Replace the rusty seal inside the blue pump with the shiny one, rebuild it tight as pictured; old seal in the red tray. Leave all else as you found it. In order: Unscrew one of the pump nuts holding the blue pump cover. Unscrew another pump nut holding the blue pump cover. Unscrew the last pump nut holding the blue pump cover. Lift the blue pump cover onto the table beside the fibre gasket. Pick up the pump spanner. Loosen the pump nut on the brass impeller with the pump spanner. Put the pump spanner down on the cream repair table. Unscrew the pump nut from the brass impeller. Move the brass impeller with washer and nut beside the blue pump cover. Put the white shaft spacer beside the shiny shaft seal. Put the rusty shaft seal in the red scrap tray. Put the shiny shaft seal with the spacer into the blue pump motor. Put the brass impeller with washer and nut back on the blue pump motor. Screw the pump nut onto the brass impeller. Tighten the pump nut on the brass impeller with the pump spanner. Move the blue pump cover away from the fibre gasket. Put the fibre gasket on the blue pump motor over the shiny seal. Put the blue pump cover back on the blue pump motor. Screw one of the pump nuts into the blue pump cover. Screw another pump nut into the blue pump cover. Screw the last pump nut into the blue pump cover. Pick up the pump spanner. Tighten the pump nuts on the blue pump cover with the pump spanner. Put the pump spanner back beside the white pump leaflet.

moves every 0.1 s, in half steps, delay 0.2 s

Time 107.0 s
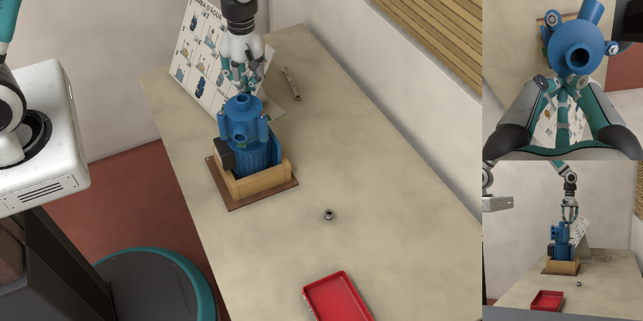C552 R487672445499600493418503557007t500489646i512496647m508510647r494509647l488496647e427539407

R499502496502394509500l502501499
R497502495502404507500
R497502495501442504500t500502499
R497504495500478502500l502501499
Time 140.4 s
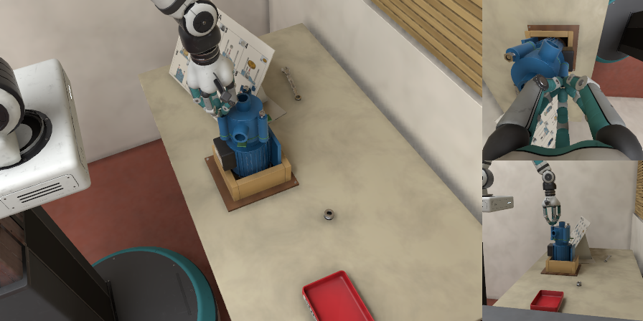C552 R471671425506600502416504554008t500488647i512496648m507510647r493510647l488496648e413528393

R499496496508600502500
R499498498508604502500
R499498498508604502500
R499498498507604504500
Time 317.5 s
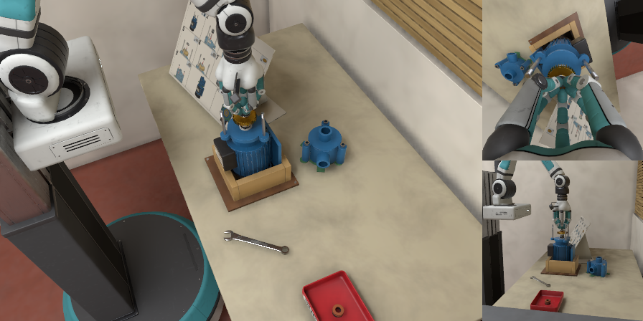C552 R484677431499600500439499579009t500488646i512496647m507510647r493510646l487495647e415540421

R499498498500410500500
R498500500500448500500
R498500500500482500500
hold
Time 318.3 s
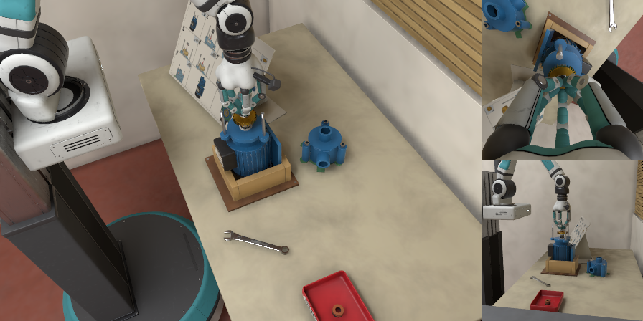C552 R484677431500600500400500509009t500487646i512496647m507510647r493510646l487495647e415540421

R496508499500582500500t500500501
R496506499500602500500m500499500
R496504499500606500500
R499504498500606500500t500503499r500499500l502500500
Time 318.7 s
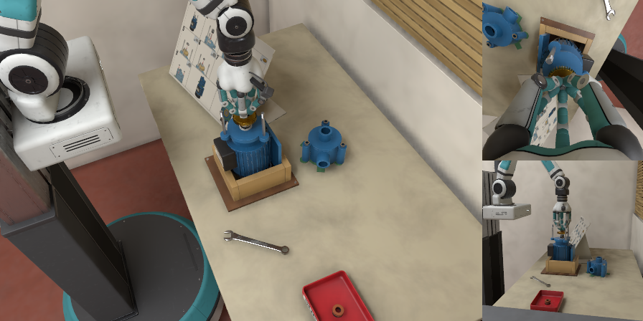C552 R485679430500600500408500539011t500486647i513495647m508511647r492511647l487496647e417541421

R499504498500606500500i498502499m499500500
R497504497500608500500l503499500
R496504499500608500500t500504498m498500500l503498499
R496504499500606500500r500498500l504497499
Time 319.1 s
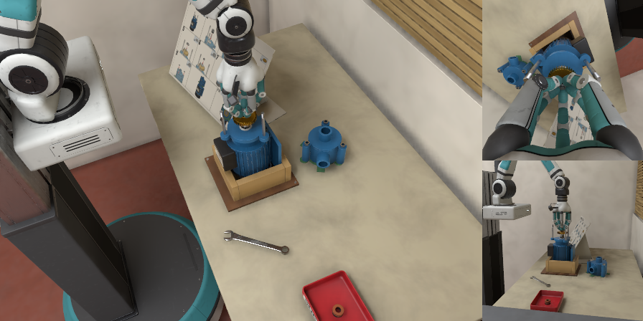C552 R485679431500600500461500592011t500486648i513495647m509510647r493511647l487498647e417541421

R497504497502606500500i497503498m498500499r499497499
R497504497501606502500m498500499
R496506499500606502500t500504497i496503498l505496498
R498506500500608500500m498500499
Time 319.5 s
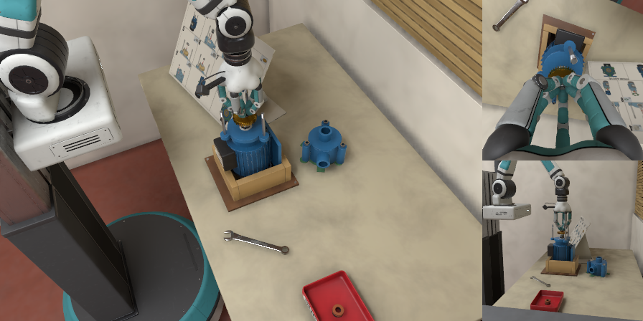C552 R485679431501600500538500593010t500486648i513495647m508510647r493511647l486498647e416541421

R496504499500608500500t500504497r499496499l505495498
R497504497500606502500i495502497
R496504499500606502500t500505498l506495498
R496504499500606500500m498499500
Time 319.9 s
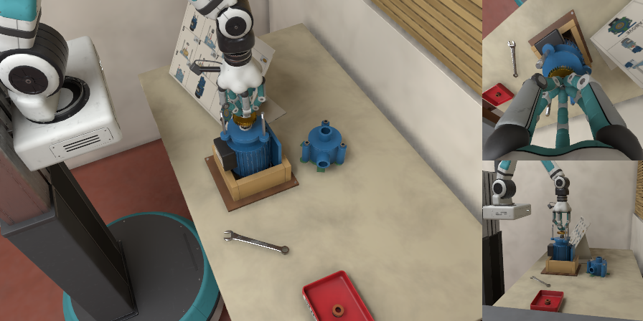C552 R485679431500600500592500539010t500487647i514496648m508511647r493511647l487498647e417541421

R497504497500606500500i494503497
R497504497502606500500
R497506497502608500500r500495499
R497506497500608500500l505500499
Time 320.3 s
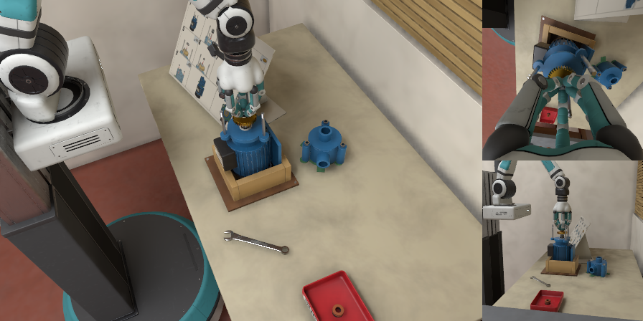C552 R485679431500600499593500463010t500487647i513496647m508510647r493511647l488494647e417541421

R496506499500606500500i495502497l505501499
R496506499500606500500m497499499
R496506499500608502500l505502498
R496506499501608502500r498494498
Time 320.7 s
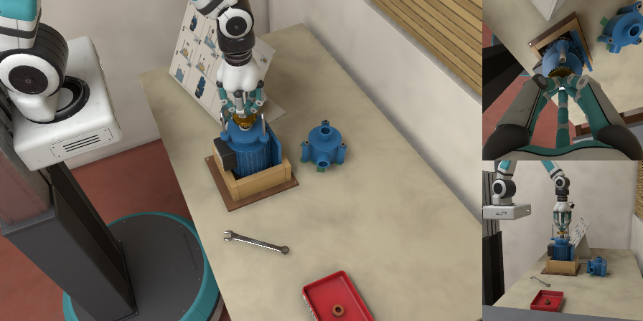C552 R485679431500600500540500408010t500487647i512496647m508510647r493511647l488494647e417541421

R496506499500606500500
R496506499500606500500t500505498r498493498l505502498
R496506499500606500500
R496506499500606500500l505502498
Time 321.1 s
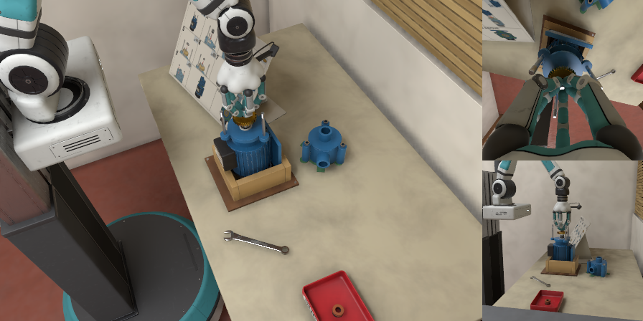C552 R485679430500600500463500407010t500487647i512496647m508510647r493511647l488495647e417541421

R496506499500598500500t500505497m496499498r498493497l505502497
R496506499500560500500
Rr499493497
R496506499500504500500l505502497
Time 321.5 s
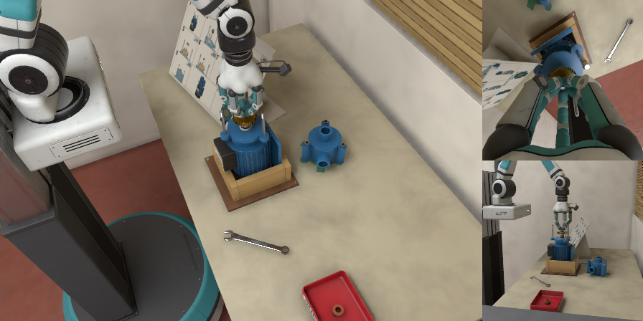C552 R485679430500600500410500457010t500488647i512496647m508510647r492511647l488495647e417541421

hold
R494504499i495502497r502495498l505503497
R494496499m495498498r503495498
R496490499500490500500t500504498
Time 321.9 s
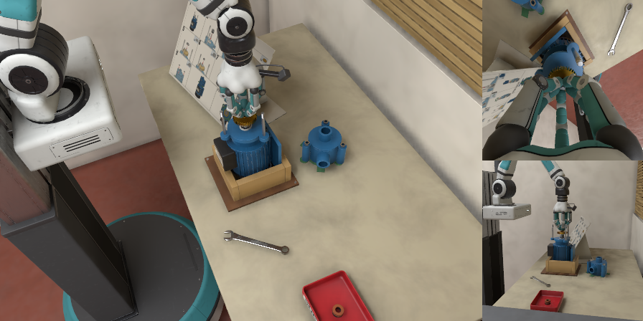C552 R485679430500600500406500466010t500488646i512496647m508511647r490509647l488495647e417541421

R496490499500452500500r504495497
R496494499500414500500r503497498l503502498
R499498498500396500500t500499500i500499500m501499500r502501499l500501500
R499498498500394500500i501499501m502499501r501501500
